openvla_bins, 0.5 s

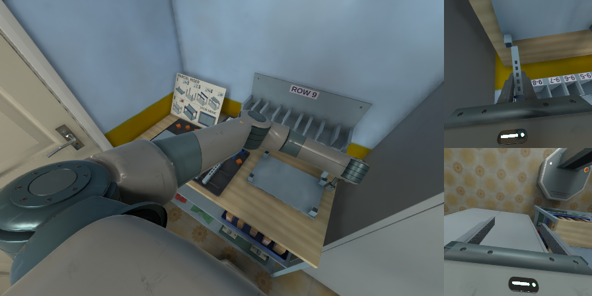R 580 430 332, 0 66 75, -82 -42 37, 128. L 503 72 748, 40 1 92, -83 -41 37, 19. Base. Head 34 49. Camera 1576, 0 -66 -75

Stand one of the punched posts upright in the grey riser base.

128 128 128 128 128 128 255 136 140 141 134 131 125 0 128 128 128 128 128
